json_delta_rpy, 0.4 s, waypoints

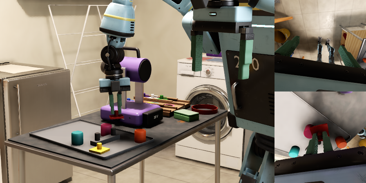R 281 -496 95, 1 10 -99, -87 49 4, 15. L 526 215 359, 0 0 -100, 0 -100 0, 110. Base. Camera 1165 781 483, -60 -78 -20, -79 61 0

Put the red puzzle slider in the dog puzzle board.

{"right": {"position": {"x": -72.7, "y": 99.0, "z": 4.5}, "rotation": {"roll": 10.1, "pitch": 8.2, "yaw": -7.6}, "grip": 0.08}, "left": {"position": {"x": -0.2, "y": -0.2, "z": 0.4}, "rotation": {"roll": 0.0, "pitch": -0.1, "yaw": 0.0}}}
